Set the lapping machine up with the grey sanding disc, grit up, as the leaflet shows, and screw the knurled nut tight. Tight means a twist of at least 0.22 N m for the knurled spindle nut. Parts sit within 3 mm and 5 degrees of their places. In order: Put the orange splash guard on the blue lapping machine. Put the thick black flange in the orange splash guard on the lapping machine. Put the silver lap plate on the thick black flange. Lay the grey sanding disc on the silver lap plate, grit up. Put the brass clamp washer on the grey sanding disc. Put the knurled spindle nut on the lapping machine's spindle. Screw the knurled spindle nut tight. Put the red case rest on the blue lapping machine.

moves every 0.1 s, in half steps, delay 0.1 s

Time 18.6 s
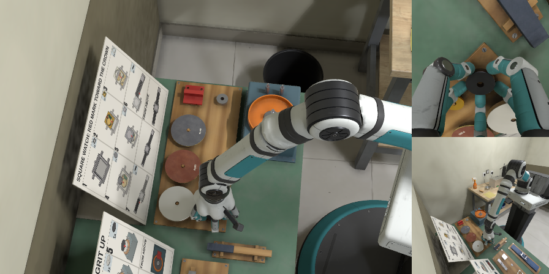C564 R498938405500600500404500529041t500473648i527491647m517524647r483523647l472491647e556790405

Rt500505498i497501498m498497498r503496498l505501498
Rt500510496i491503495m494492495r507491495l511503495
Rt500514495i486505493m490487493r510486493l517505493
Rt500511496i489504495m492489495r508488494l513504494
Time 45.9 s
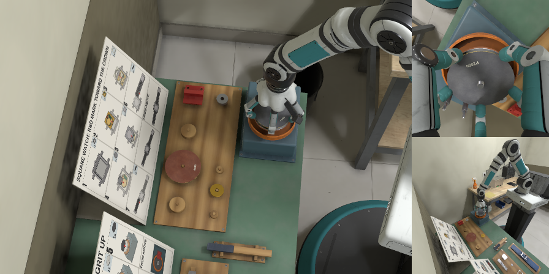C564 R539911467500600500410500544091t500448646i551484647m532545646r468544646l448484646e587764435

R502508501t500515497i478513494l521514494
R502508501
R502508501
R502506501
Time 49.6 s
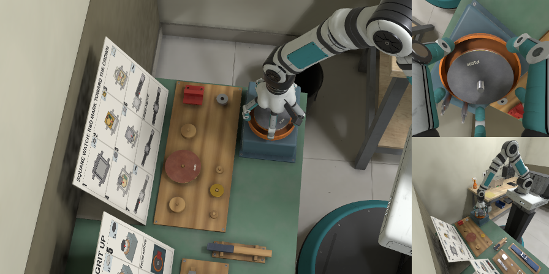C564 R539913467500600500410500544119t500432646i565479647m540555647r460554646l435479646e586765436

R499456493t500506500i496501500m498497500r503496500l505501500
R479452471500494500500t500509500i493502500m496494500r505493500l508502500
R456460446498490499500t500511500i490503500m494492500r507491500l510503500
R442476430498490499500i489504500m493491500r507491500l511504500
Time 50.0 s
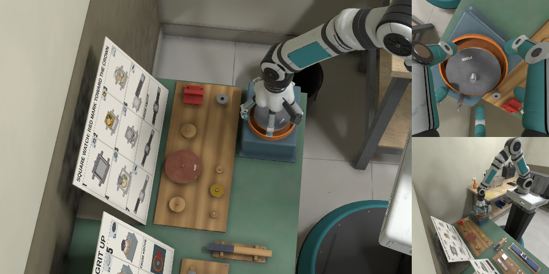C564 R536905463500600500409500541108t500439646i560480647m537551647r463550646l441481646e589761432

R436492423500490500500t500505500i489504500m493491500r507491500l512504500
R437508421500488500500t500504500i489504500m493491500r507491500l511504500
R436518423500488500500t500507500i489503500m493490500r507490500l511504500
R439532426499490502500t500509500i489503500m493490500r507490500l511504500
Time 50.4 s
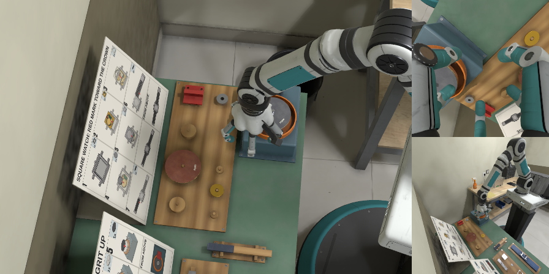C564 R521905446500600501406500533085t500447646i547485647m529541647r471539647l454485646e583762424

R443542431499490502500t500511500i488504500m493490500r507490500l511503500
R448552435499490502500t500511500i489504500m493491500r504495500l510503500
R449558441499490502500t500511500i495502500m497495500r503496500l505501500
R455564448499490502500t500505500i496501500m497496500r502497500l503501500
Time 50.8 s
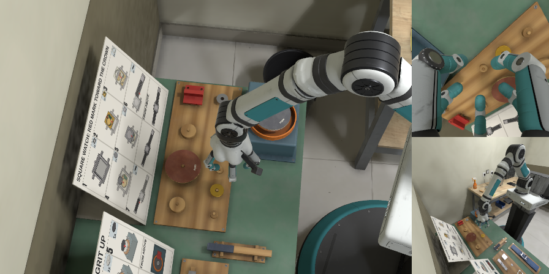C564 R506917429500600501403500525058t500461646i534489647m521529647r478529647l467489647e568774417

R463564454499490502500t500505500
R479554471499492502500t500502499i494502498m497495498r503497499l505502499
R492540489t500507498i489504496m493491496r506492497l511504497
R498520499499498502500t500499500i499500500m500500499r501500500l501500500
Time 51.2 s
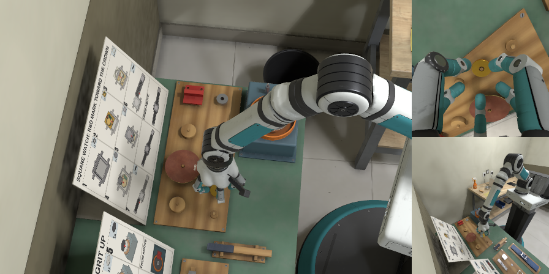C564 R501929422500600501402500520050t500466646i530490646m519526646r481527646l469490646e561782414

Rt500503500i497501499m498498499r502497499l503501499
Rt500498501i506498502m504505502r497504501l494498501
Rr498503501l496499501
R504502502
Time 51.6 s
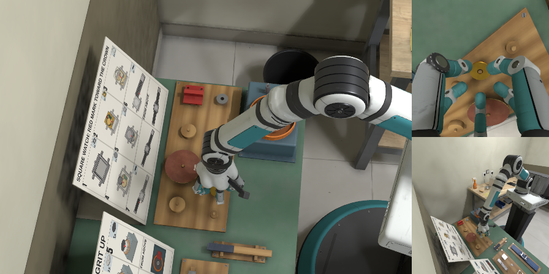C564 R500930422500600500402500519046t500467646i529491646m518525646r482525646l471491646e560785414

R504518502
R502534501
R502536501
R503528499
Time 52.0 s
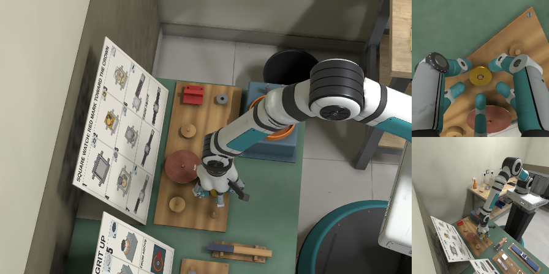C564 R500937422500600500402500519051t500466646i532490646m520527646r481527646l469490646e557789414

R504514500
hold
hold
R502498501
hold
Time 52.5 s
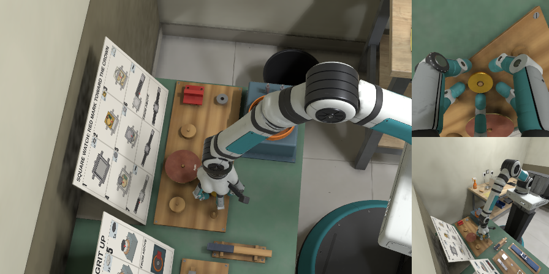C564 R501939422500600500402500519051t500466646i532490646m520527646r481527646l469490646e556790414

Rt500502500i497501500m498498500r501497500l503501500
Rt500504500i496501500m497496500r502496500l504501500
Ri495501500l504501500
Rt500504500i495502500m497496500r503496500l504501500
Rt500504500i495502500m497496500r503497500l504501500
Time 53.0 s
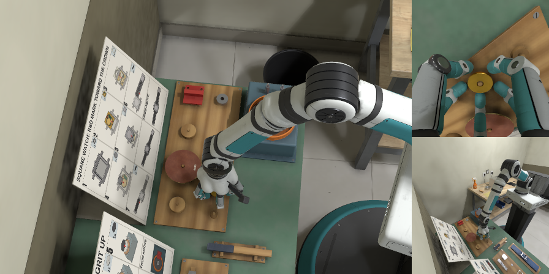C564 R500939422500600500402500519043t500470646i528491647m517524646r482524646l472491646e556790414

Rt500504500i495502500m497496500r503497500l504501500
Rt500504500i495502500m497496500r503496500l504501500
Rt500504500i495502500m497496500r503496500l505502500
Rt500499500i498500499m499499499r501499499l501501499
Rt500504498i492503496m495493496r505494496l508503496
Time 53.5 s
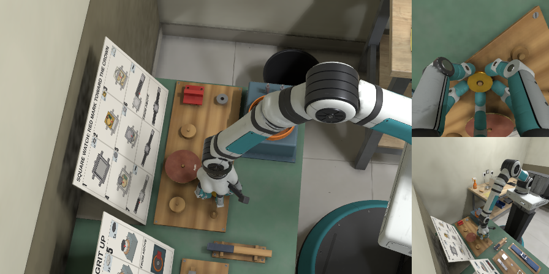C564 R500938422500600500402500519035t500474647i523493647m515520647r485521647l476492647e556790414

Rt500509495i486505492m491488492r509488492l515505492
Rt500513494i482506490m489485490r511485490l519506490
Rm489486491
Rt500511495l518505491
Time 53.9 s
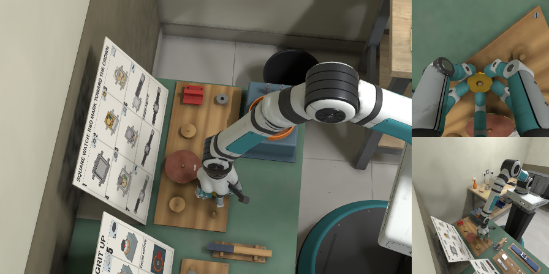C564 R500939422500600500402500519032t500476646i522493646m514518646r486519646l476493646e556790414

Rr511486492
hold
hold
R502486501
R504472502
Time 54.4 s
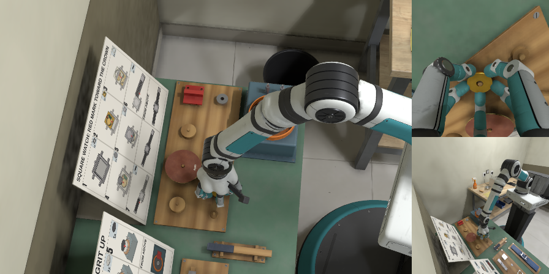C564 R501938422500600500402500519032t500476646i522493646m514518646r486519646l476493646e556790414

R509462509500502500500
R516454517500504500500m488488492r511486491l518504491
R528444532498508499500
R541438548498510499500
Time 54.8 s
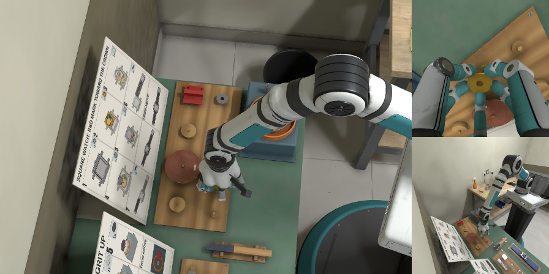C564 R503930424500600500402500521032t500476646i522493646m514519646r485519646l476492646e560784415

R550440557500510500500
R554442561500510500500
R555446564500510500500
R557448565501510498500
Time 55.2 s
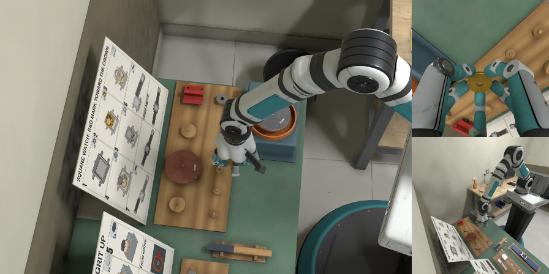C564 R513917437499600500404499529032t500476646i522493646m514519646r485519646l477492646e570773420

R559450566501510498500
R558454568500510500500
R559460568500510500500
R560468571501510498500
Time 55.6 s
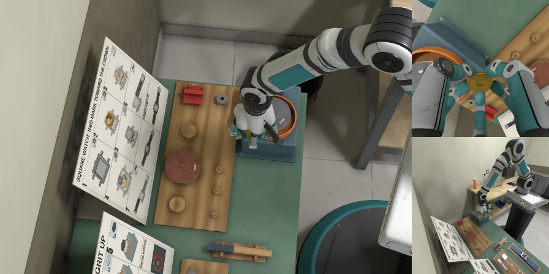C564 R526906452499600500407499537032t500476646i522493646m514519646r485519646l477492646e582764426

R559484568501508498500
R554500561501508498500
R536514543501508498500
R519520523
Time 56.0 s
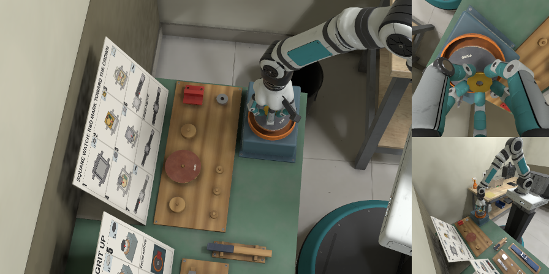C564 R538904466500600500410500543032t500476646i522493646m514519646r485519646l477492646e590760431

R510514507
R504502502502502501500r512487491l519505490
hold
R503498499500500500500
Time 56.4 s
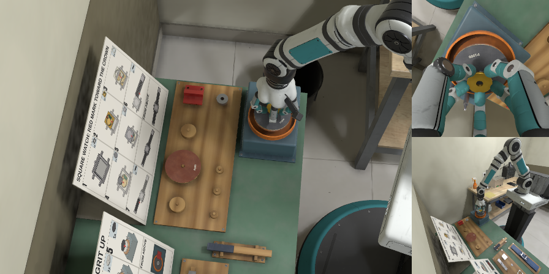C564 R539907468500600500410500544032t500476646i522493646m514519646r485519646l477492646e589762434

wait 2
R501500498
R501502498
R501506498
R503508499
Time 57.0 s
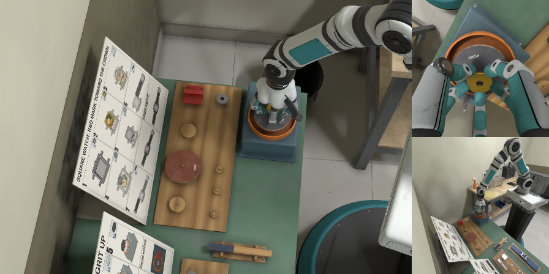C564 R539907467500600500410500544032t500476646i522493646m514519646r485519646l477492646e589762434

R503508499
R502508501
R502510501
R503508499
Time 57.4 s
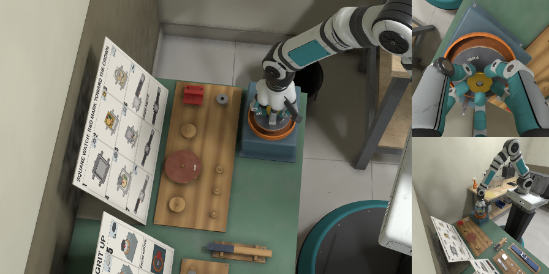C564 R539910467500600500410500544032t500476646i522493646m514519646r485519646l477492646e588763435

R503508499
R503508499
hold
hold
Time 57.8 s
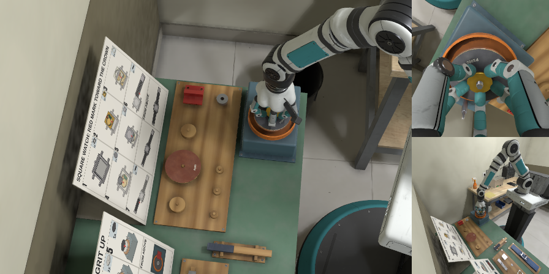C564 R539911467500600500410500544032t500476646i522493646m514519646r486519646l477492646e587764435

R502498501
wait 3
Rt500510495i485504492m490489493r511488492l517504491
Rt500504498i493502497m495495497r505495497l508502497
Rt500499500i500501500m500500501r500500501l500500501
Ri501500500m500501500r499500500l499500500
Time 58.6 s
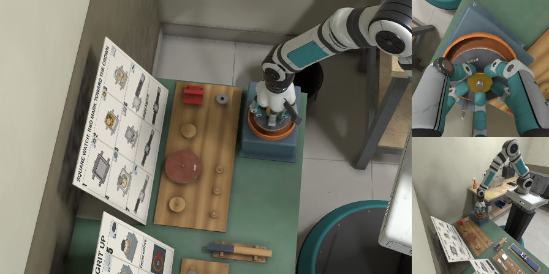C564 R539911467500600500410500544033t500475646i522493646m514519646r485520646l476492646e587764435

R503500499m500501500r500501500
Rt500499499i500500499m500501499r500501499l499500499
Rt500498499i501499499m501501499r499501499l499499499
Rt500497500i503499500m502503500r498502500l497499500
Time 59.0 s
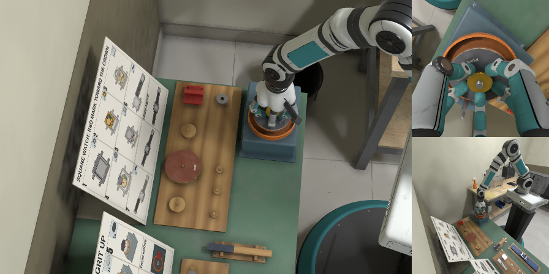C564 R539911467500600500410500544036t500474646i524492646m515520646r484521646l475492646e587764435

Ri503499500m502503500r498503500
R502486501500498500500t500500501i502499500l497499500
R502470501500494500500i501500500m501501500
R495462504500486500500t500500501i502499500m501501500
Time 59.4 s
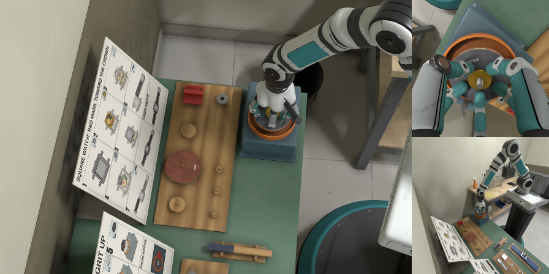C564 R539910467500600500410500544041t500471646i526491646m517523646r483523646l472491646e587764435

R487464512500474500500t500499500
R477476519500468500500t500498501i502499501l500500501
R468490527500466500500
R462502530500464500500t500499500
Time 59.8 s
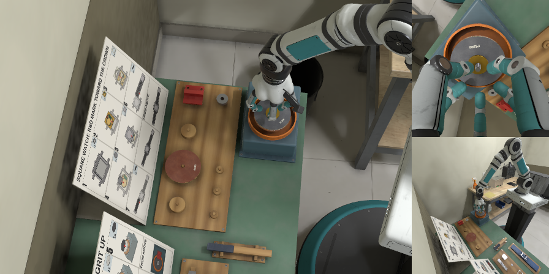C564 R536903470500600500404500527043t500471646i528491646m517524646r482524646l471491646e589762434

R461512532499464502500m500501501
R464518531499466502500
R465522529500466500500
R463524528502466501500
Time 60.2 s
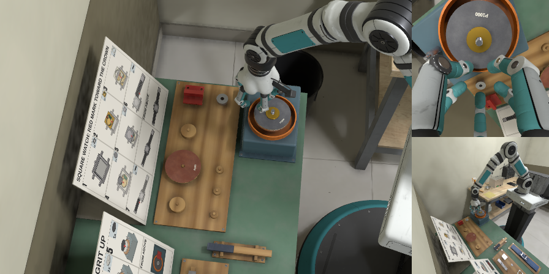C564 R527906476500600499400500500044t500470646i529490647m518525647r482524646l471491647e584768438

R464526527502466501500
R466528527502466501500
R466530527499466502500
R466530527499466502500
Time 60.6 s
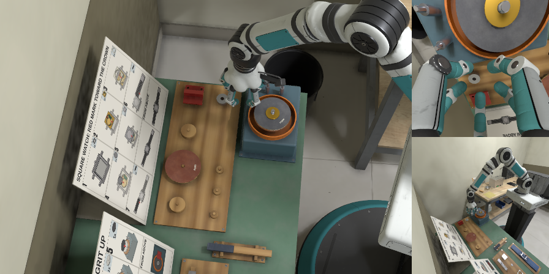C564 R518913484500600500404500471044t500470646i529490647m518525647r482524646l471491647e576779444

R468532527502466501500
R469534525502464501500
R470534523502466501500
R477534519500468500500
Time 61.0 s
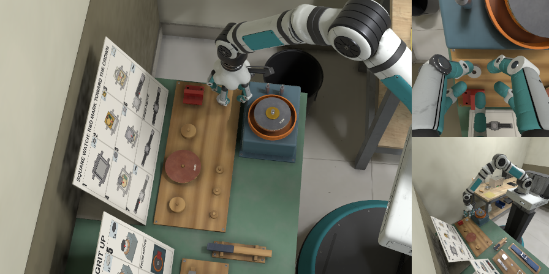C564 R511920489500600500414500449044t500470646i529490647m518525647r482524646l471491647e571786447

R481534515499468502500
R488530510501476503500
R497524505502486501500
R501516503502492501500
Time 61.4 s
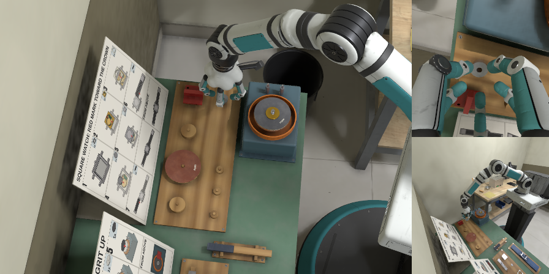C564 R506928492500600500428500431044t500470646i529490647m518525647r482524646l471491647e568795450

hold
hold
R501516498
R502536496
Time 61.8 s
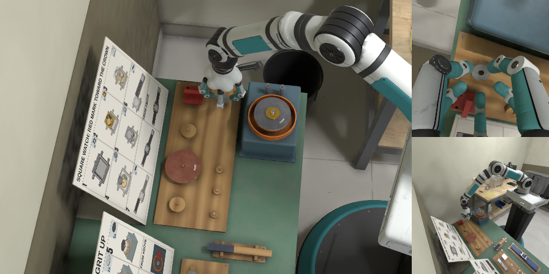C564 R506930493500600500430500428044t500470646i529490647m518525647r482524646l471491647e567797450

R501540498
R502528501
R503514499
R503502499
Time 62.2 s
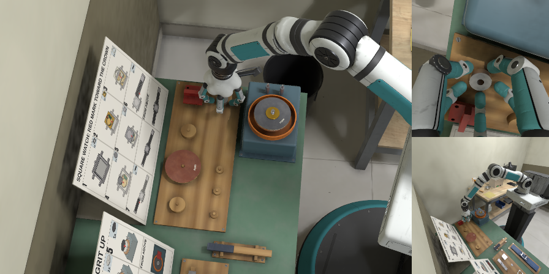C564 R506938493500600500430500428044t500470646i529490647m518525647r482524646l471491647e565802451

hold
hold
Rt500501501i498501500m499498500l502501500
Rt500504501i495502500m497495500r503497501l505502500
Rt500505500i495502500l505502500
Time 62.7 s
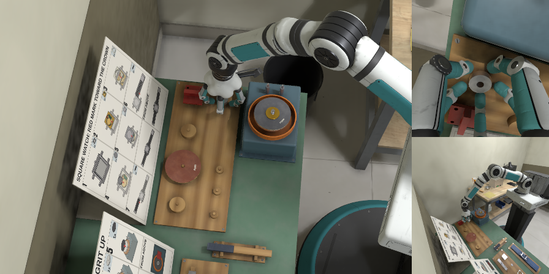C564 R506938492500600500430500428043t500470647i528491647m517524647r482524646l472491647e565802451

Rt500506500i495502500m497495500l505502500
Rt500506500i494502500m496495500r503495500l506502500
Rt500506500i494502500m496495500r503495500l506502500
Rt500502499i499500499m498497499r504495499l501500499
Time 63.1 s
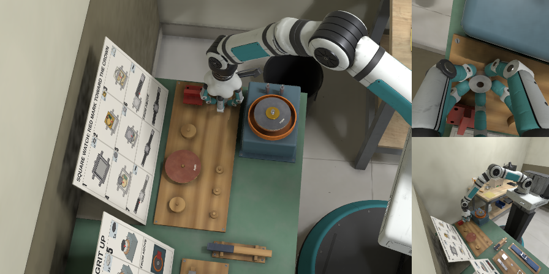C564 R506938492500600500430500428031t500477647i522493647m514519648r486520647l477493647e565802451

Rt500503498i496501498m498497498r502498498l504501498
Rt500508496i489504494m493490494r506491495l512504494
Rt500514493i481506490m488484490r510486491l519506490
Rt500517491i477508487m486480487r513482488l523507487
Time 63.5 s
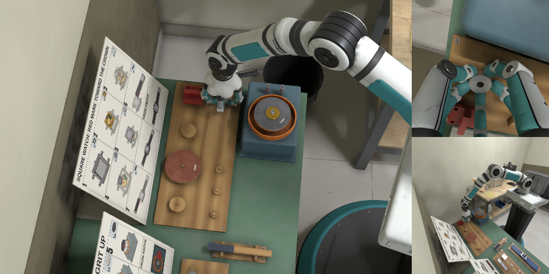C564 R506938492500600500430500428029t500478647i521493647m513518647r487518647l479493647e565803451

hold
Ri479507488
Rm487480487r513482488l522508487
Rt500515492
R502496501
R502486501
R503474499500498500500
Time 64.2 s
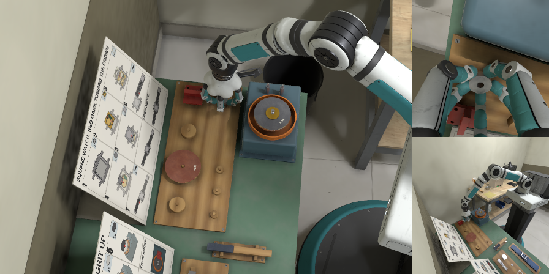C564 R506938493500600500430500428027t500479646i520493646m512518647r487518647l479493647e565802451

R504464497500492500500
R504456497500486500500
R510446494498478499500
R517440489498470499500
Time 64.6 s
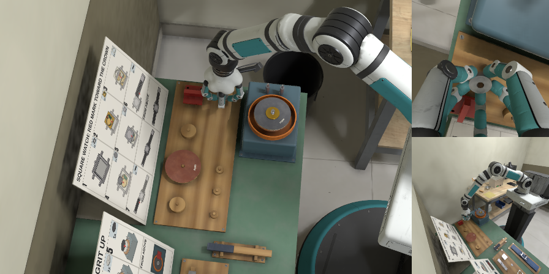C564 R506931492500600500435500424027t500479646i520493646m512518647r487518647l479493647e567797450

R523440485500468500500
R529442479500466500500
R536446473500466500500
R542450470500466500500
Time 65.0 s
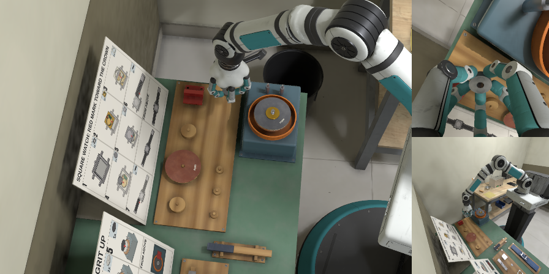C564 R511918489500600500455500411027t500479646i520493646m512518647r487518647l479493647e572785447

R547454465500466500500
R550458463498466499500
R553460462498466499500i480508488m488479486l521509487
R553462462500466500500
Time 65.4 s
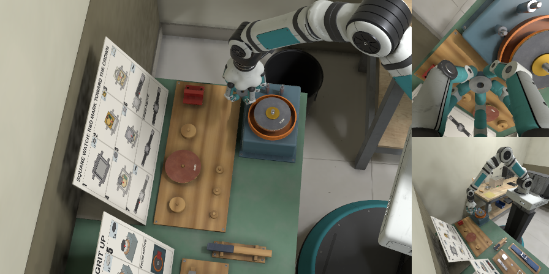C564 R521908481499600500480500402027t500479646i520493646m512518647r487518647l479493647e580773441

R554468460501466498500
R554476460499466497500r512481488
R553488462498468499500
R549502466500470500500
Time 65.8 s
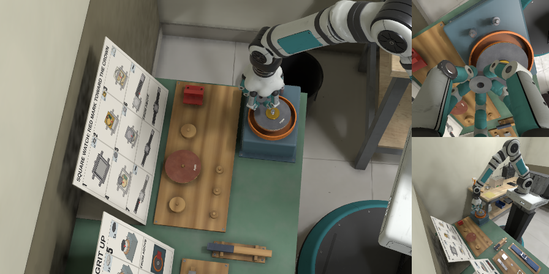C564 R532902473500600500506500400027t500479646i520493647m513518647r487518647l479494647e588763435

R531512480500478500500
R514516489498488499500
R506510496498494499500
hold
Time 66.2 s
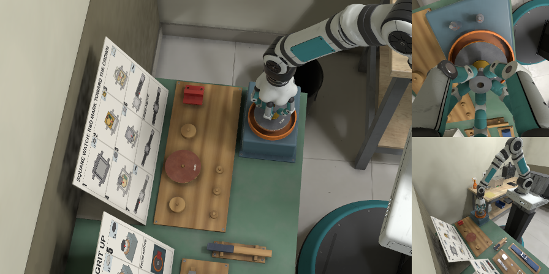C564 R539904467500600500523500403027t500479646i520493647m513518647r487518647l479494647e591761433

hold
hold
R502500501
R501502503i480509488r511481487l521507487
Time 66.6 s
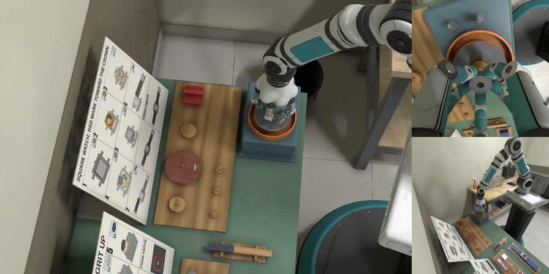C564 R539904467500600500524500403027t500479646i520493647m513518647r487518647l479494647e591761433

R503504504
R504506502
R503508499
R501508498
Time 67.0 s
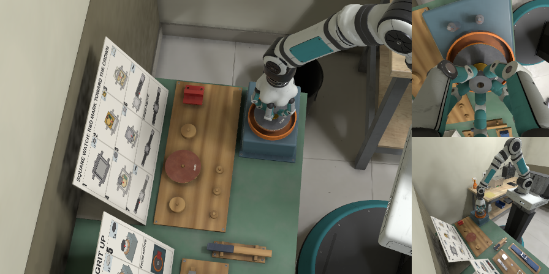C564 R539906468500600500524499403027t500479646i521493647m513518647r487518646l479493646e590761434

R500508500
R502508501
R504506500
R503502499t500515493l521509488
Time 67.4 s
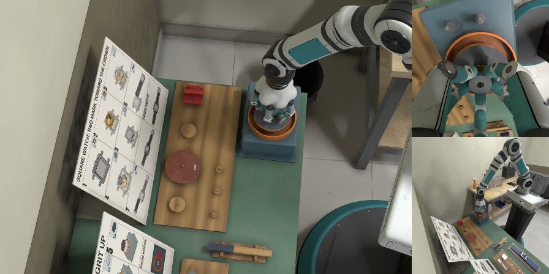C564 R539908468500600500524500403027t500479646i521493647m513518647r487518646l479493646e588763434

hold
hold
R502500501500524500500
R502500501500552500500
R502500501500576500500t500514493i481509489m488480487r511482489l520508489
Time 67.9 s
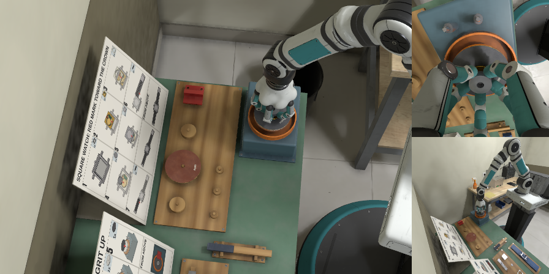C564 R539908468500600500511500401027t500479647i520493647m513518647r487518646l479494647e588763435

R502500501500594500500
R502500501500600500500
R502500501500600500500
R502500501500600500500
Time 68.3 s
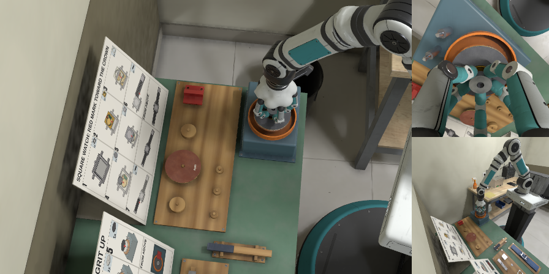C564 R539908468500600500452500412027t500479647i521494647m513518647r487518646l479494647e588763435

R502500501500600500500
R502500501500600500500
R502500501500600500500
R502500501500602500500
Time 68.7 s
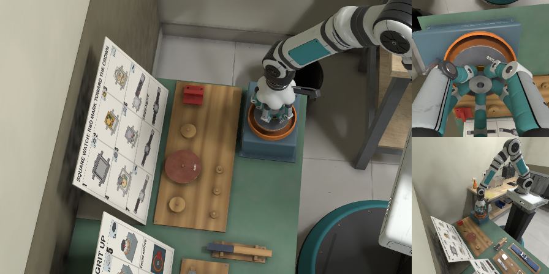C564 R539908467500600500405500470027t500479647i521493647m513517647r487518646l479494647e588763435

R502500501502602501500
R502500501501600503500
R502500501499600502500
R502500501500600500500i481508489m487481488r510482489l520507489
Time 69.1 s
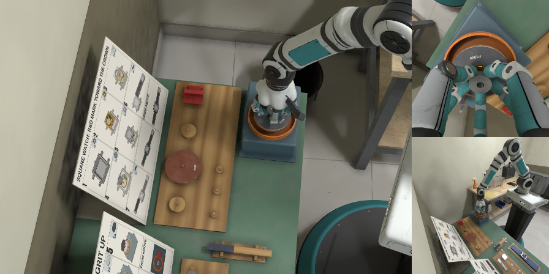C564 R539909467500600500416500554027t500479647i521493647m513517647r487518646l479494647e588763435

R504500502500600500500
R504500502500600500500
R504500502500602500500
R504500502500592500500
